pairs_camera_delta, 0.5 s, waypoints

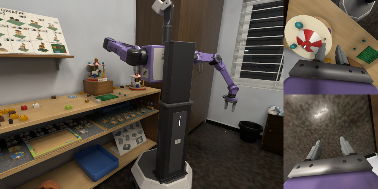R 855 143 1435, -3 97 25, -47 -23 85, 60. L -58 -226 1481, -2 97 25, -35 23 -91, 34. Base. Camera 1120, 3 -97 -24

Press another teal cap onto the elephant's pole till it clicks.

R: position x=+0 y=+0 z=+0 | L: position x=-135 y=+132 z=-120 rotation rx=-0.8 ry=+14.1 rz=+3.6 | base forward=+0 left=+0 turn_left=+0.0
